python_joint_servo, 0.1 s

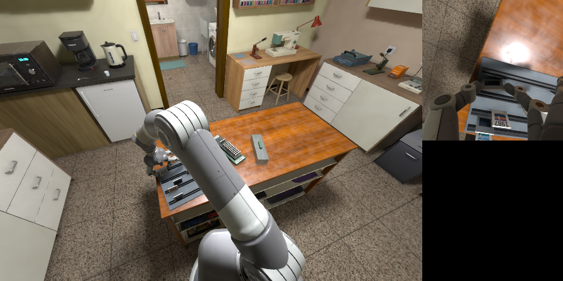R joints -40 47 2 88 -21 53 85, 531 396 59, 4 -5 -100, 61 -79 6, 46, tips 0 -35 176, 30 126 156, 0 34 178, -30 126 156. Torso joints 762. Camera 20 152 831, 68 -5 -73, -7 -100 0
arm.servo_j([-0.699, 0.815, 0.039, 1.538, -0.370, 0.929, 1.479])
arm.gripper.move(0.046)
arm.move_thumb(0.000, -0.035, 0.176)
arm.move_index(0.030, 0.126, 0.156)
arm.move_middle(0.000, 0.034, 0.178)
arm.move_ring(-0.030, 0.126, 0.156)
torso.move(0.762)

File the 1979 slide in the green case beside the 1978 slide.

arm.gripper.move(0.030)
arm.move_thumb(0.000, -0.028, 0.174)
arm.move_middle(0.000, 0.022, 0.175)
